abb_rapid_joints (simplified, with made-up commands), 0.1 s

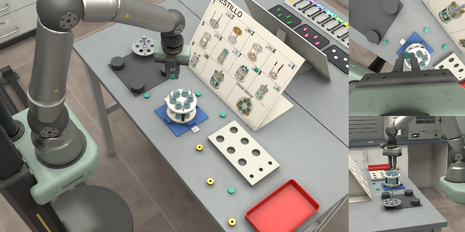R joints 22 13 19 117 -5 51 -46, 459 -39 1000, 0 0 -100, 71 -70 0, 18. Torso joints 505. Base. Camera -67 -767 2004, 35 47 -81, 81 -59 0
MoveAbsJ [22.2,12.5,18.9,116.9,-5.2,51.2,-45.9], v10, fine, tool0;
g_MoveTo 18.1;
Set_torso [505.1];
Set_base [0.0,0.0,0.0];

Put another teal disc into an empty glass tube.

MoveAbsJ [26.4,11.5,17.0,115.2,-4.2,53.8,-52.6], v300, fine, tool0;
g_MoveTo 14.2;
Set_base [0.0,0.1,0.0];
